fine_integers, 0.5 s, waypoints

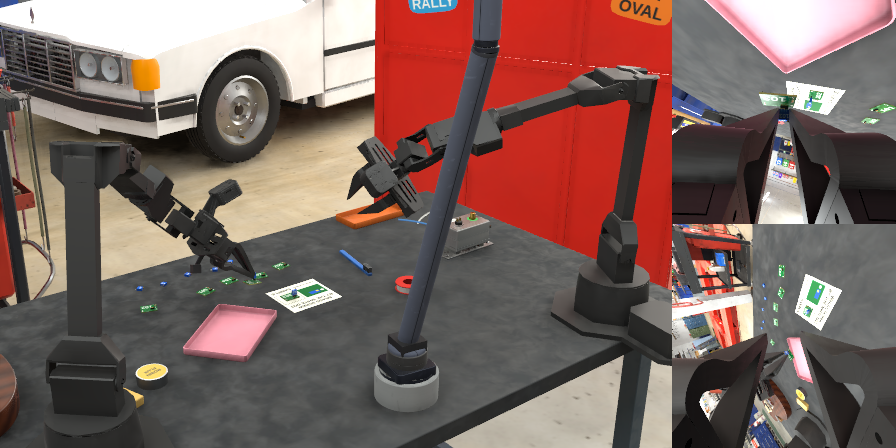R 304 -74 206, 60 43 -68, -59 -34 -73, 30. L 350 120 96, -14 -72 -68, 97 2 -22, 9. Camera -1039 641 783, 83 -42 -38, -45 -89 -1
30419,-7433,20571,-20560,11514,-4443,3019,34981,11990,9592,17076,19113,-9586,891

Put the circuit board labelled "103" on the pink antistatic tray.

30398,-7469,20631,-20547,11537,-4449,3017,31326,17107,5027,20694,14597,-8991,395
